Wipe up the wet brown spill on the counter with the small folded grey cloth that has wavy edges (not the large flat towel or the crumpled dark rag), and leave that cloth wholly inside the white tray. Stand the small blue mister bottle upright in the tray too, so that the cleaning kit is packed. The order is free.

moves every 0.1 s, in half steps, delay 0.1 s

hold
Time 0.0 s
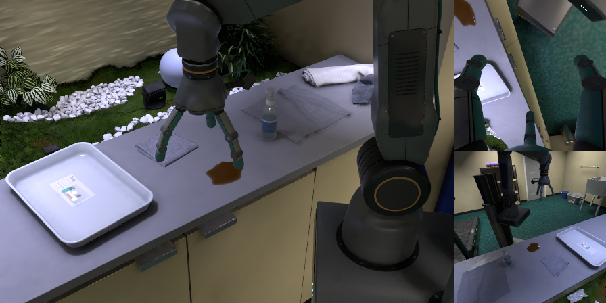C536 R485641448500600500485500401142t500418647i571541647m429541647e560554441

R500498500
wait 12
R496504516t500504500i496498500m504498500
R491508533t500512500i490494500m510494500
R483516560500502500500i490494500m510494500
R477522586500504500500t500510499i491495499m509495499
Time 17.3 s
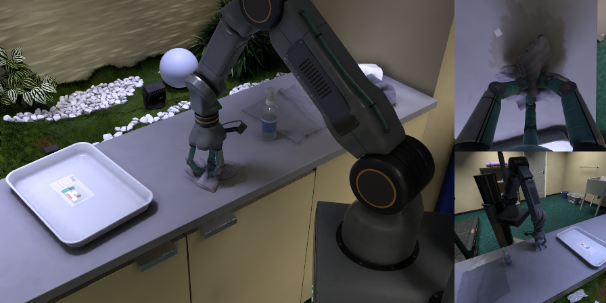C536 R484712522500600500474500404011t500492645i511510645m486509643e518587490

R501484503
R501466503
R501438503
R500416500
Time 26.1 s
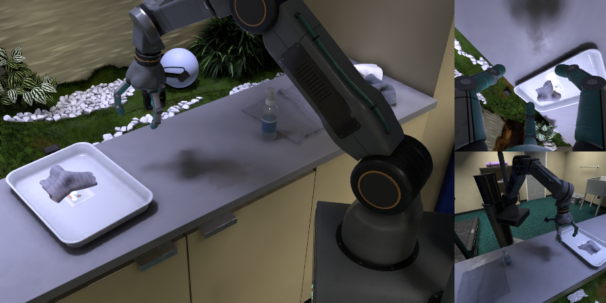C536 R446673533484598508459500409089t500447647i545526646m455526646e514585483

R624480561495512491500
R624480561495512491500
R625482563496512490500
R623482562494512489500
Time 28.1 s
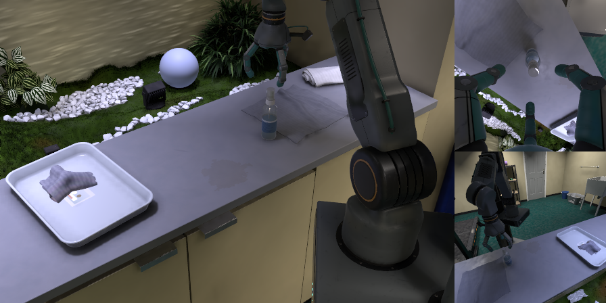C536 R525668571500600500442499419089t500447647i545526646m455526646e550578501

R499500497
hold
hold
R499498497
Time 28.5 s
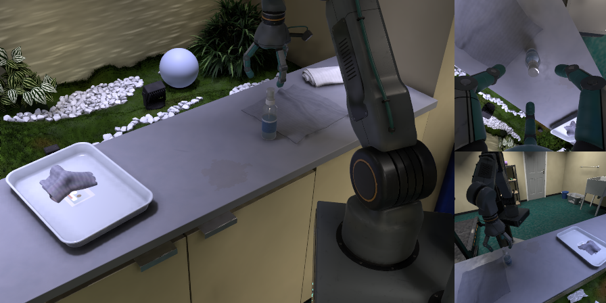C536 R525668571500600500442500419089t500447647i545526646m455526646e550578501

hold
hold
R500512494t500505500i496497500m505497500
R500530489
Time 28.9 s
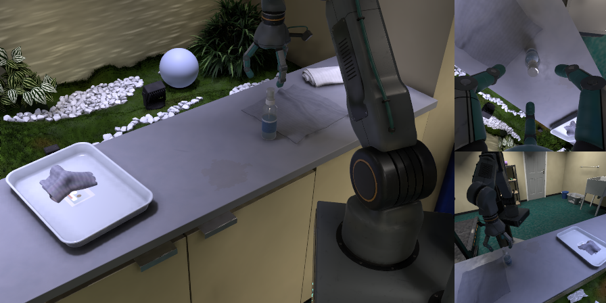C536 R525668570500600500442500419089t500447647i545526646m455526646e550578501

R501556487t500505500i496497500
R499578491t500505500i496498500m504497500
R500590496i495497500m505497500
R499594497t500515497i481489496m519489496
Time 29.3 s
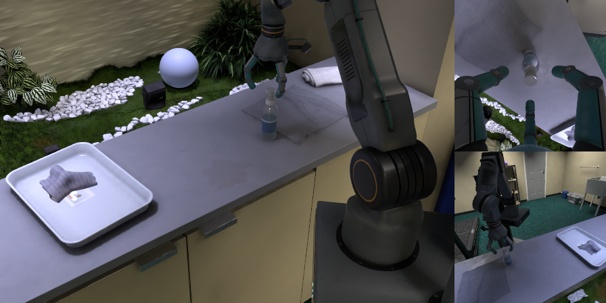C536 R525678569500600500442499419077t500454647i541523646m460523646e550579502

R499582497t500506499i492496499m508496499
R499570497t500499501i502502501m497502501
R501554498t500493502
R501544498t500495501i507504501
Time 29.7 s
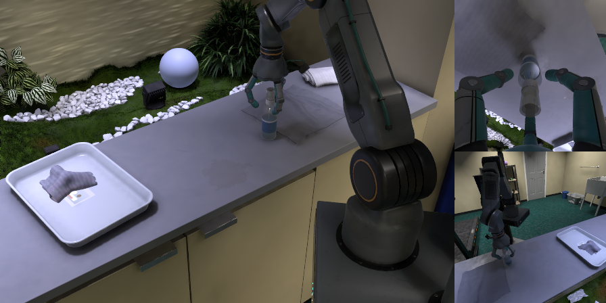C536 R525692569500600499442499419062t500459646i533519646m467519646e548584507

R501526498
hold
R500502500
hold
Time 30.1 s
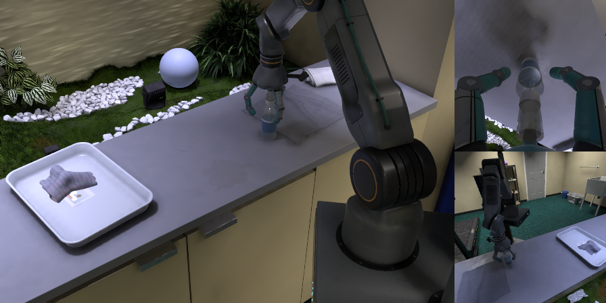C536 R525696569500600500442499419072t500456647i538522647m462522647e547587509

hold
hold
Rt500512500i490494500m511494500
hold
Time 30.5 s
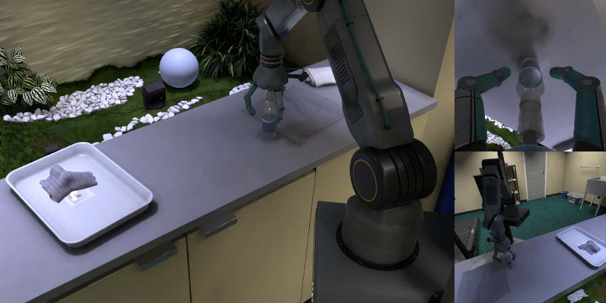C536 R525696569500600500442500419071t500456647i538522646m462522647e547587510

Rt500512500i490494500m511494500
Rt500513500i490494500m511493500
Ri490494500m507496500
Rt500504499i495497499m506496498
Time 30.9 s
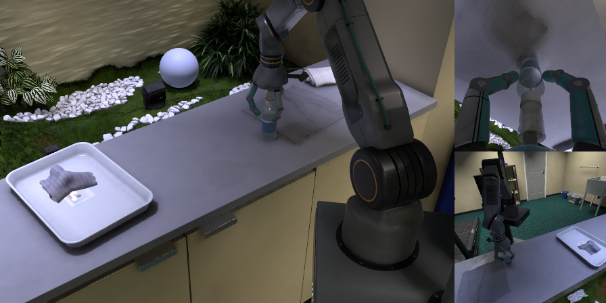C536 R525696569500600500442500419039t500473647i525515647m477514647e547587509

Rt500507496i488493494m511494494
Rt500514493i481488490m518490490
Rt500512494i484490492m515492493
Rt500509496i488492494m511495495
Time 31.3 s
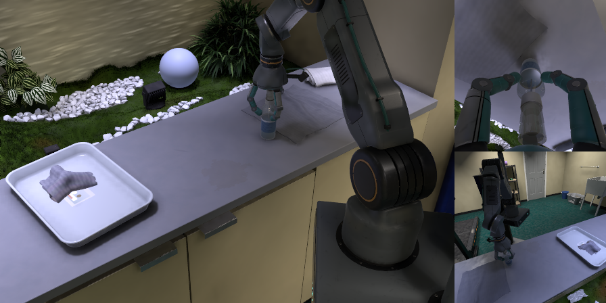C536 R525697569500600500442500419037t500474646i524514646m478512646e547587510

hold
Rt500510496i487492494m512495495
Rt500512496i485491493m514493494
Rt500513495i483489492m516492493
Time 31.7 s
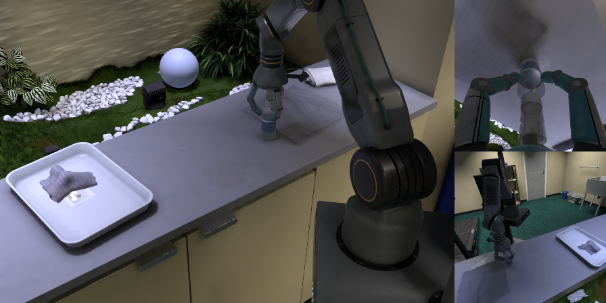C536 R525697569500600500442500419037t500474646i524514646m478512645e547587510

R499494497t500514494i482489491m517492492
R499482497
R499466497i482488491
R499440497
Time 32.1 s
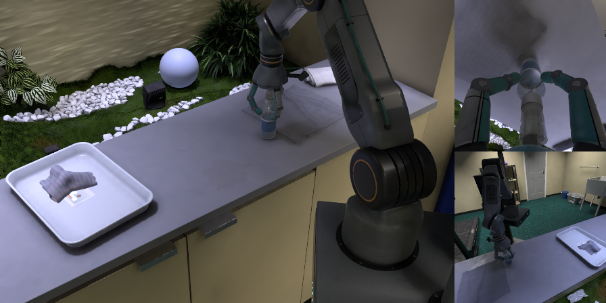C536 R525695569500600500442500419037t500474645i524514646m478512645e547586509

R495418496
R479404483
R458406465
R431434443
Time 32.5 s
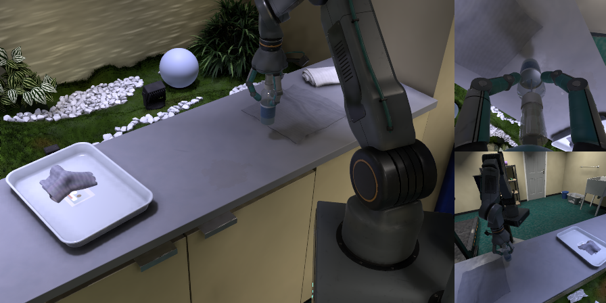C536 R522680566500600500442500419037t500474645i524514646m478512645e548580502

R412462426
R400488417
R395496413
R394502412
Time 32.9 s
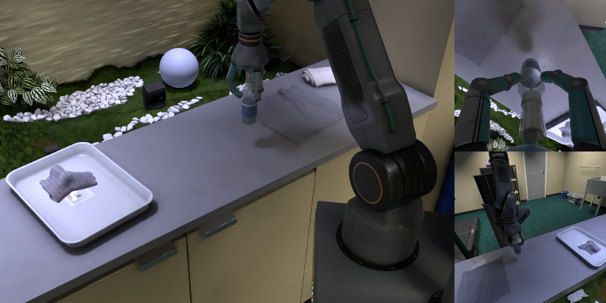C536 R508676556500600500442500419031t500477644i522511645m481511644e543576496

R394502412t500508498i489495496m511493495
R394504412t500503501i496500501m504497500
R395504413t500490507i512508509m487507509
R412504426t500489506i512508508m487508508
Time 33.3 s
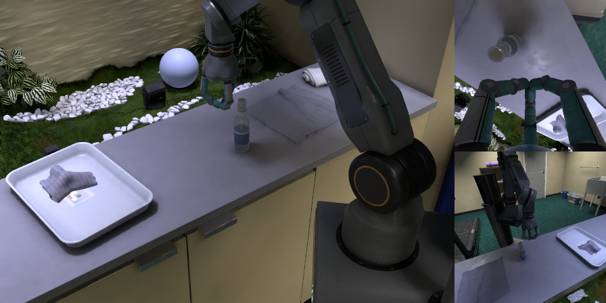C536 R488676539500600500442500419005t500487642i509504641m493504641e532575487

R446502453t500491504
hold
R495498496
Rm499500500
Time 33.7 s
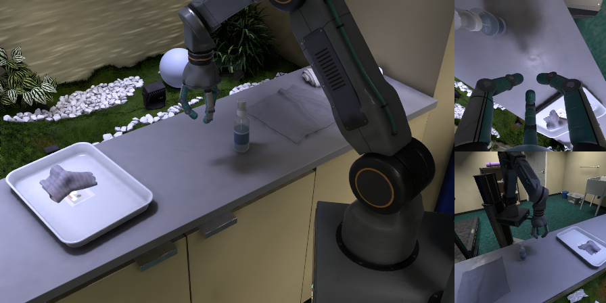C536 R480677534500600500442500419027t500478646i519510646m482511647e529576485

Ri500501500
R504496502t500492500i507505500m492504500
R511490509t500480500i518511500m482510500
R523480518t500470500i526515500m474515500
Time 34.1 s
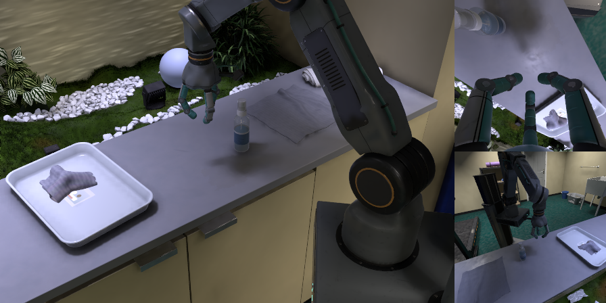C536 R481677534500600500442500419042t500471647i525514647m475514647e529576485

R540468534
R557460550
R574458566
R584464574
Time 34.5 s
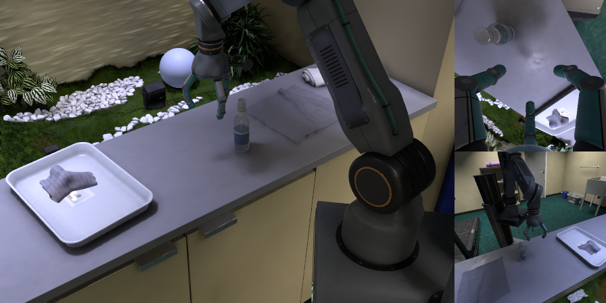C536 R487672540500600500442500419087t500448646i544526647m455526647e532574486

R584474574
R575486564
R559494551
R540498534
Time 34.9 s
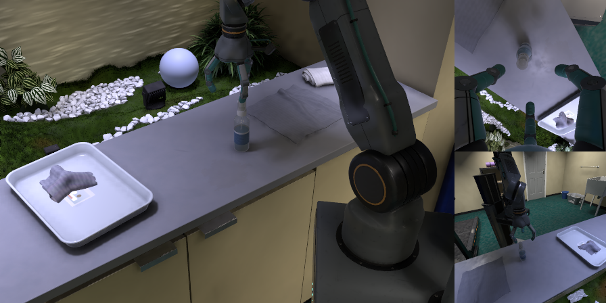C536 R501668552499600499442499419089t500447646i545526646m454526647e540574490

R522498520
hold
hold
hold
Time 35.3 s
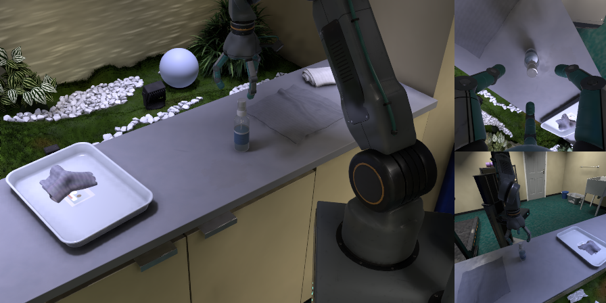C536 R505668555500600500442499419089t500447646i545526646m454526647e542574493

R500514496t500503500i498499500m502499500
R499532493t500506500i496497500m504498500
R499558491
R499578493t500505500i496497500m504498500
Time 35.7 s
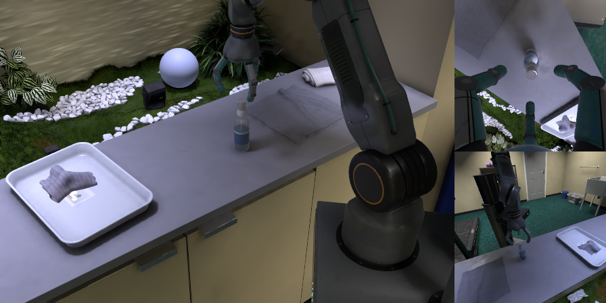C536 R505671555500600500442500419083t500451646i543525646m457525647e541575493

R500590496t500504500i496498500m504497500
R499592497t500501500i498499500m502499500
R501582498t500507499i491495499m509495499
R501568498t500503500i496498500m504498500
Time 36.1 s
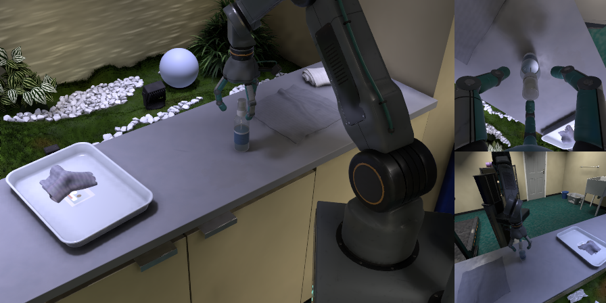C536 R505686554500600499442499419075t500455646i540523647m460523647e539579497

R500554500t500510499i488493498m512493498
R501544498t500498501i503502501m498501501
R500528500
Rm494504501
